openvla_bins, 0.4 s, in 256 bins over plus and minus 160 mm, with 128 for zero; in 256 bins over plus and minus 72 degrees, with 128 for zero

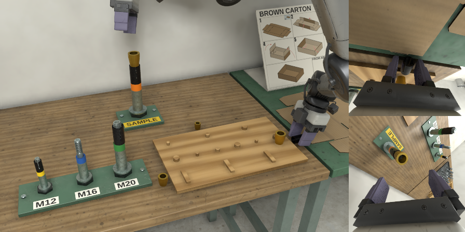R -146 -264 1089, -8 98 16, -11 15 -98, 94. L 379 64 1097, -24 86 45, 34 51 -79, 39. Base. Camera 672, -1 -84 -55

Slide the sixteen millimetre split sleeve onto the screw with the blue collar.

128 128 128 128 128 128 255 128 128 129 128 128 128 49 128 128 128
